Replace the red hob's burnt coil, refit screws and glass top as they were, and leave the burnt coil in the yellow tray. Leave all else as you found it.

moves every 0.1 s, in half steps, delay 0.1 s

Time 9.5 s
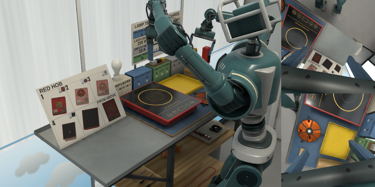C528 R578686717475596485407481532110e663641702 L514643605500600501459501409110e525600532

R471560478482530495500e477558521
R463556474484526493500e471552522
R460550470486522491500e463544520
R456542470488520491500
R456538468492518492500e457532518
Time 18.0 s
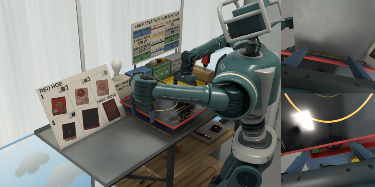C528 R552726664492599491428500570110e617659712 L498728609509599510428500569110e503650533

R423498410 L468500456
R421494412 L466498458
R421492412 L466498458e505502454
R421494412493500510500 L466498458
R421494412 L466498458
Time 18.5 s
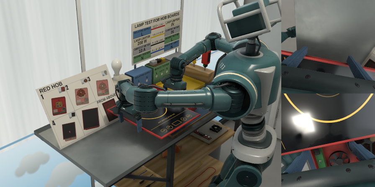C528 R537727646493599491428501570110e593662704 L483729591509599510428500569110e503651519

R421492412e419504451 L466500458
R421492412 L466500458
R421492412491500512500 L466500460
R421492412 L466500460
R421490412 L466500460e505506486
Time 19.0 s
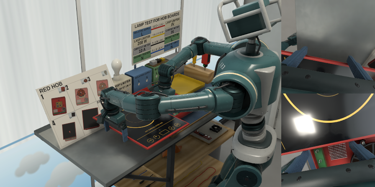C528 R521729629493599491428501569110e573664690 L467730573509599510428500569110e505654510

R423492412 L466502462e503504490
R427498416 L468508466e504508496
R434508422 L475520475
R451528441 L492540494
R468544462 L509554515
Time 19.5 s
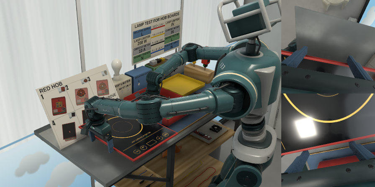C528 R508734614492599491428501569110e562668675 L455735558509599509427500569110e506657508

R479550475 L521562527
R481546477 L522558529
R483536477 L522546529
R483522477 L522534529
R483512477 L522524529
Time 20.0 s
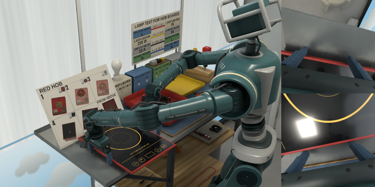C528 R508748614492599491428501569110e562675672 L455748557509599509427500569110e505664511

R483508477 L522520529
hold
R483500477 L522506531508502492500
hold
hold
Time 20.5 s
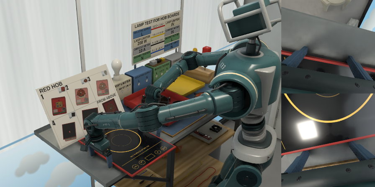C528 R508749614492599490428501569110e562676672 L455751557509599509427500569110e505666513

R491500483 L515502523
R498500492 L507502514
R506500500 L498502506e497502512
R512494507 L492496498
R509470511 L490470495
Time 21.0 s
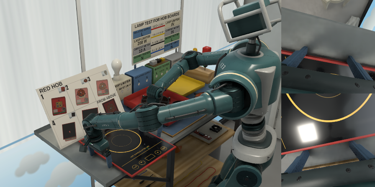C528 R509748614489599488428500570110e564676675 L454750557512599512428500569110e505666514

R504440506 L494438496
R502412502 L500408498
R502398502 L502398498
R505398512 L500408498e503452480
R515406525500504500480 L500430500
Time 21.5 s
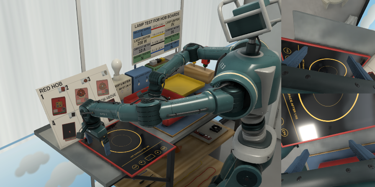C528 R510726616488598487428500570110e565665681 L453729557512598513428500569110e506656508

R529430548502518500500 L500460500
R540456568502530502500e547468557 L502486500500502500500
R550478583502534502500e562474566
R553490589502534502500e572484566
R557494591504534502500e581494563
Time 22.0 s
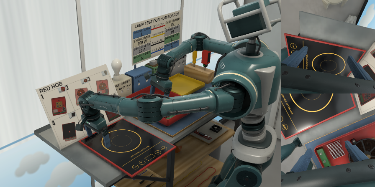C528 R523714637482598493450497587090e579657696 L453724557512598513428500570110e506654507

R557492593504536502500e585496557
R557492593502536502500e587492549
R557494593502534502500
R555490591504534502500
R557490591504534502500
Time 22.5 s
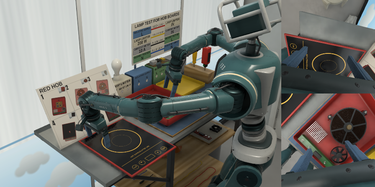C528 R538712662479598502481494598090e604655709 L453724557512598513428500570110e506654507

R557492591504534502500
R557494593504534502500
R557494593502534502500
R559492593502534502500
R561492591504536502500
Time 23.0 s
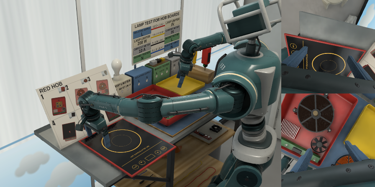C528 R552710685478597510510492599090e631655713 L453724557512598513428500570110e506654507

R561494590504536502500
R563496588504536502500
R565496588504534504500
R565498586507526514500
R566500582513520525500
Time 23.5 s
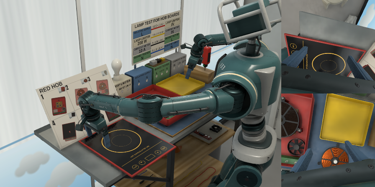C528 R569709709477595521540490591090e656655707 L453724557512598513428500570110e506654507

R570502578514516529500e616500436 Le498500500
R572502576514514531500e610504428
R572502574514514531500e598506421 Le498500500
R572504574514516531500e585502421
R570504574514516531500e570504424
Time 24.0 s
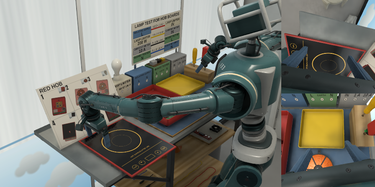C528 R588709729456581538556492583090e684656688 L453723557512598513428500570110e506653507

R570506574514516529500e556510431
R566502580516516531500e541514442
R562502582516514531500e526516457
R550502573513512525500e513514477
R537500558509510519500e507510488
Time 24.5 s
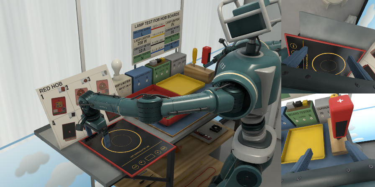C528 R605710750443562554567498574090e694659675 L453724557512598513428500570110e506654507

R520500533505506512500
R507498512
hold
R500500500
R498502502
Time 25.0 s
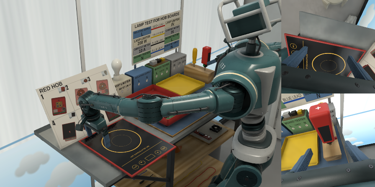C528 R608710754441557557569500572090e694659674 L453724557512598513428500570110e506653507

R485512511
R473524523
R466532532
R464534536500500498500
R462530534
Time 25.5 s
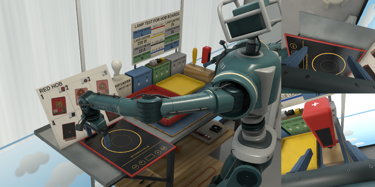C528 R601716761441558557569500572090e688663683 L453724557512598513428500570110e506653507

R465526526
R473516509
R482506493
R485500485 L500500500
R487500485
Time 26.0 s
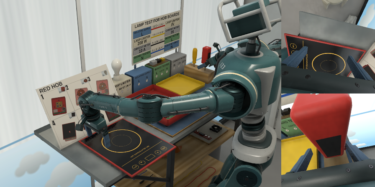C528 R594720763441558557570500572090e683666687 L453724557512598513428500570110e506653507

R491500489
hold
hold
R500500500
hold
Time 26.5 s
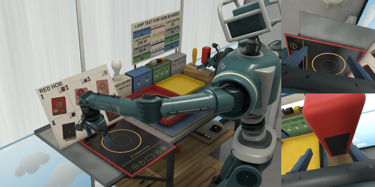C528 R593720761441558557569500572090e683667687 L453724557512598513428500570110e506654507

R502498502
R511496511
R523490517
R527476514
R524462507
R516454501492502492500
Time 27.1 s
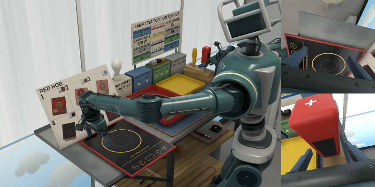C528 R598716764441558557569500572090e685662686 L453724557512598513428500570110e506654507

R508454498483502481500
R500454498477500477500
R500456498475500475500
R500464500473500472500
R500476500473500472476
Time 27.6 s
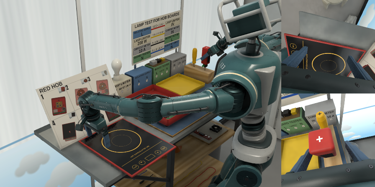C528 R599703763456579543570500572090e681655691 L453724557512598513428500570110e506654507

R498488500473500472500
R500498500473500472500
R500504500473500472500
R500508500473500472500
R500510502473502472500
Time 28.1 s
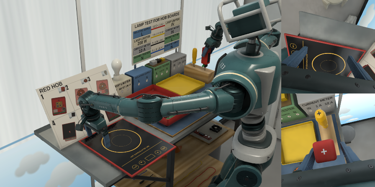C528 R599702763475594523569500572066e667654702 L453724557512598513428500570110e506654507

R500510502475502473500
R500510500475500473500
R500510500477500475500
R500506500485500483500
hold
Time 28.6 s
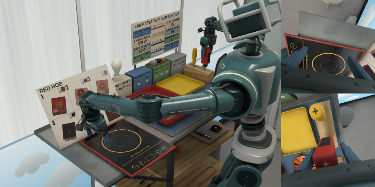C528 R599705764499600501570500572066e651655709 L453724557512598513428500570110e506654507

hold
hold
R498500500500500500460
R498500500500500500460
R500500500500500500460
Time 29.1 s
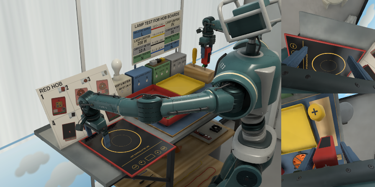C528 R599705764500600500569500572059e650655709 L453724557512598513428500570110e506654507

R502500500500500500460
R500500500500500500460
R500500500500500500490
R500500500500500500490
R500500500500500500490
hold
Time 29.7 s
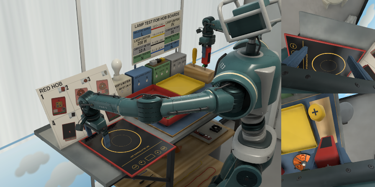C528 R599705764500600500569500572042e651655709 L453724557512598513428500570110e506654507

hold
hold
hold
hold
hold
hold
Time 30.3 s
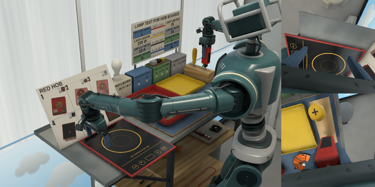C528 R599705764500600500570500572042e651655709 L453724557512598513428500570110e506654507

hold
hold
hold
hold
R500476502
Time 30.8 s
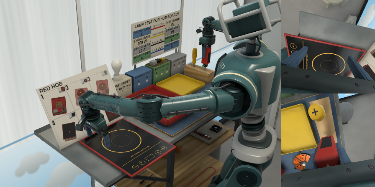C528 R599705764500600500570500572042e651655709 L453724557512598513428500570110e506654507

R500448502
R500426500
R500416498
R494416494
R485424483
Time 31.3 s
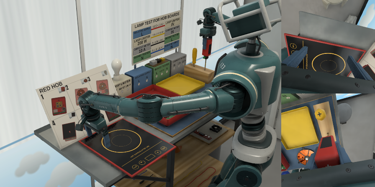C528 R598685763500600500570500572042e648653710 L453724557512598513428500570110e506654507

R464452456
R444478431
R437494416
R435500412
R433504412
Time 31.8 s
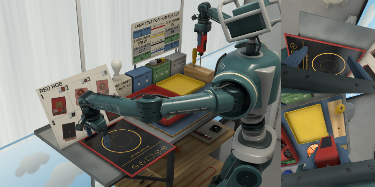C528 R585681746500600501569499572042e646652710 L453724557512598513428500570110e506654507

R431504412
R431502410e470492504
R433502412500500500500e466488504
R433502412
R431502412
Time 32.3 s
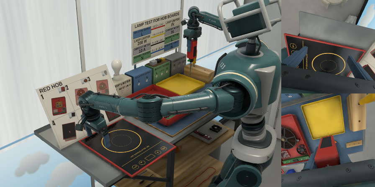C528 R567682722500600501569499572042e637651712 L453724557512598512428500570110e506654507

R431502412
R433502412
R433502412
R433502412
R435504414e422486490
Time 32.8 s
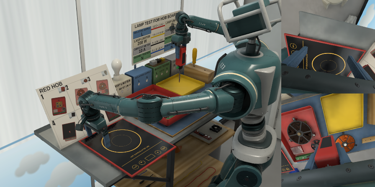C528 R547683696500600500569500572042e619650712 L453724557512598513428500570110e506654507

R438506418
R451516437
R470532460
R487542483
R496540496
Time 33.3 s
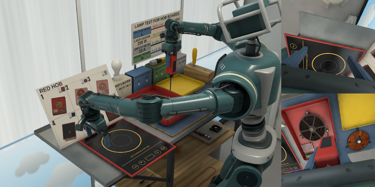C528 R538690684500600500569500572042e606650710 L453724557512598513428500570110e506654507

R500524500
R500508500
hold
hold
R500504504
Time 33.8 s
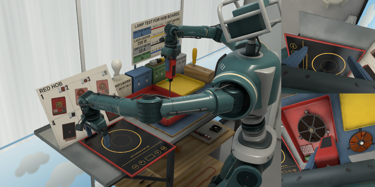C528 R538693684500600500569500572042e607652710 L453724557512598513428500570110e506654507

R500510506
R500514504
R500514502
R500514500
R500514500
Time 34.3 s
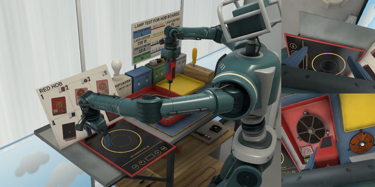C528 R537697685500600500569500572042e607653710 L453724557512598513428500570110e506654507

R500512500
R500514500
hold
R500516500
R500516500500500500500
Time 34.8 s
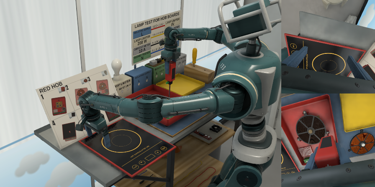C528 R537698685500600500570500572042e607654710 L453724557512598513428500570110e506654507

hold
R500516502
hold
hold
hold
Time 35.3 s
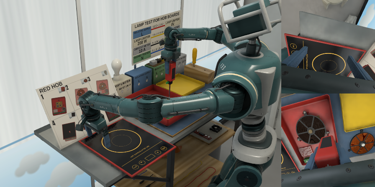C528 R537697685500600500570500572042e607654710 L453724557512598513428500570110e506654507

hold
hold
hold
R500516502
hold
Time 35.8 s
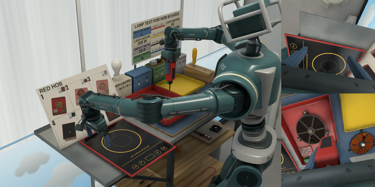C528 R537697685500600500570500572042e607653710 L453724557512598513428500570110e506654507

hold
hold
hold
hold
R500516502
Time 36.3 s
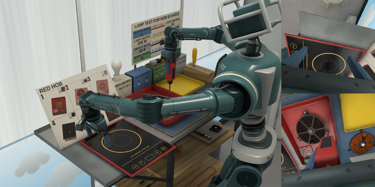C528 R537697685500600500570500572042e607653710 L453724557512598513428500570110e506654507

hold
hold
hold
hold
hold
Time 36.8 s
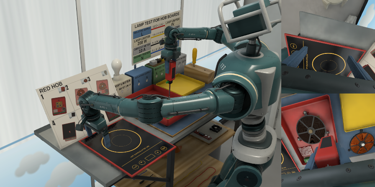C528 R537697685500600500570500572042e607653710 L453724557512598513428500570110e506654507

R500516502
hold
hold
hold
hold
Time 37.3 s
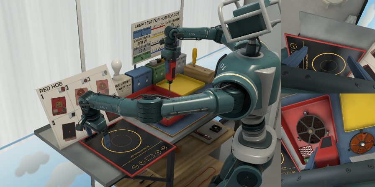C528 R537696685500600500570500572042e607653710 L453724557512598513428500570110e506654507

R500516502
hold
hold
hold
hold
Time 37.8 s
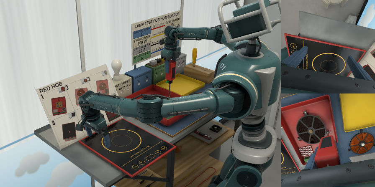C528 R537696685500600500570500572042e607653710 L453724557512598513428500570110e506654507

hold
hold
hold
hold
hold
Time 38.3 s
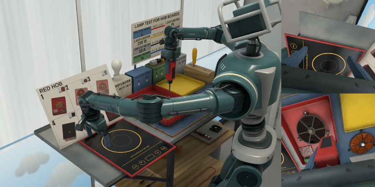C528 R537696685500600500570500572042e607653710 L453724557512598513428500570110e506654507

hold
hold
hold
hold
R500496500
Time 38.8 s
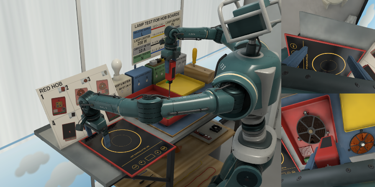C528 R537696685500600500570500572042e607653710 L453724557512598513428500570110e506654507

R498478500
R489464489
R477462473
R455476449
R434490430
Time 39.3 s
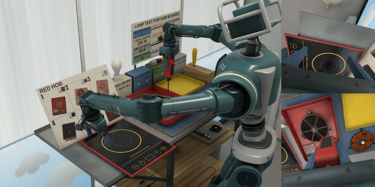C528 R532690680500600500570500572042e600651708 L453723557512598513428500570110e506654507

R424498420502500500500
R424500420
R426500422
R432500426
R449508445
